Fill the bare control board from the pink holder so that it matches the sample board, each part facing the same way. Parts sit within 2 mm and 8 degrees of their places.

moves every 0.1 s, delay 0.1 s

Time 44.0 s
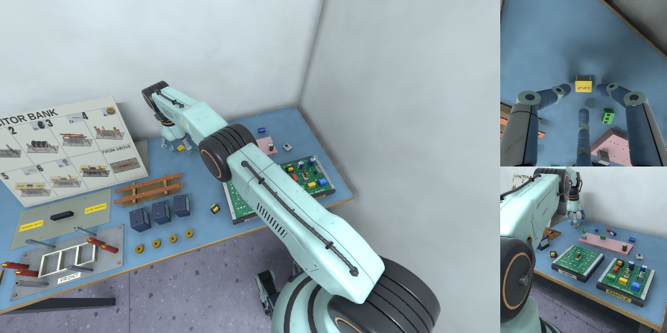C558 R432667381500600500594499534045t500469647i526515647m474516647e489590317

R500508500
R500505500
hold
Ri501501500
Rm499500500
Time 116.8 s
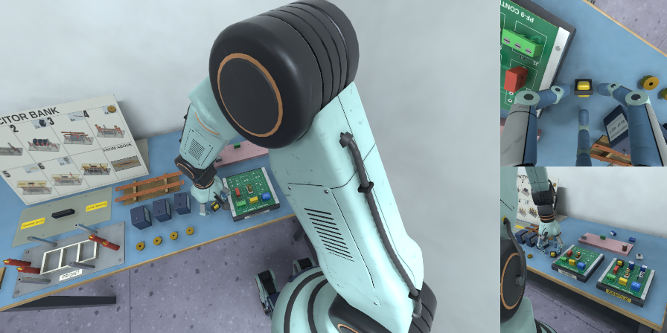C558 R469665321500600500403500474048t500468646i528516646m473516646e507529293

hold
Rt500511500i490495500m509495500
Rt500502499i496498499m503498499
Rt500503500i497498500m503498500
Rt500504500i496498500m504498500
Rt500503501i497498501m503498501
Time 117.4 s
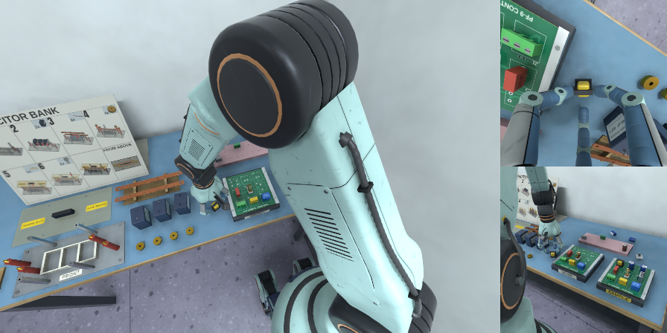C558 R468664321500600500403500474037t500473646i523513646m477513646e507529293

Rt500504500i496498500
Rt500501499i498499499m501499499
Rt500502499i497498498m502499499
Rt500504499i496497498m503498499
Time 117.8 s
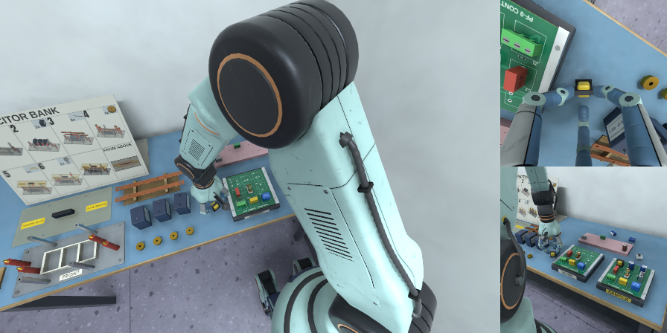C558 R468664321500600500403500474031t500476647i520512647m480512647e507529293

Ri497497499
hold
hold
Ri497496499
